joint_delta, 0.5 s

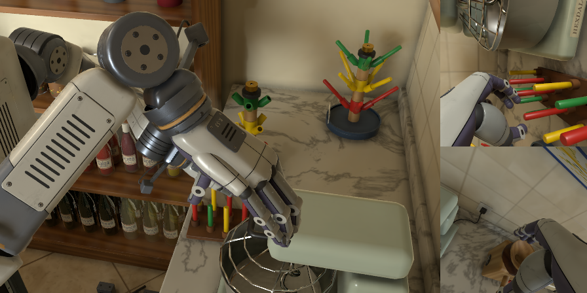R joints 102 22 -64 82 -115 102 -128, 619 -87 555, 0 0 -100, 100 0 0, 96, tips 15 -12 123, 21 106 124, 4 106 125, -13 107 122, -28 104 102. L joints -3 51 -25 133 -5 -80 16, 438 337 155, 19 61 -77, -95 30 0, 33, tips 15 -23 124, 24 -70 126, 6 -71 126, -10 -40 66, -21 -39 59. Torso joints 879. Base. Camera 740 -461 969, -28 72 -63, 93 36 -1

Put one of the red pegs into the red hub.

R500501500500500500500500 L471504501450478566521487t500496500i500508500m500507500r500500500l500500500 B500500500
